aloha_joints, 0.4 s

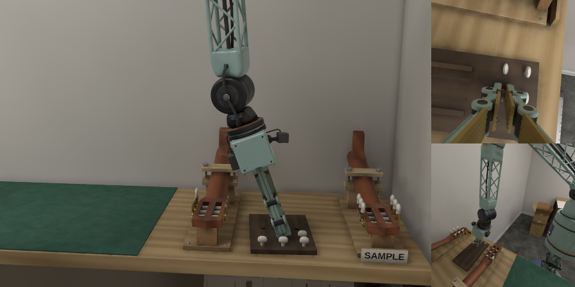R joints -40 56 117 52 -16 -16, 656 437 43, 35 2 -94, 6 -100 0, 8. Torso joints 332. Camera 632 -880 513, -10 97 -20, 99 10 1
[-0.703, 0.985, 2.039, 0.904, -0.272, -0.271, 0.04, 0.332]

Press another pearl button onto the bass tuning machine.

[-0.695, 0.947, 2.059, 0.874, -0.255, -0.303, 0.00, 0.332]
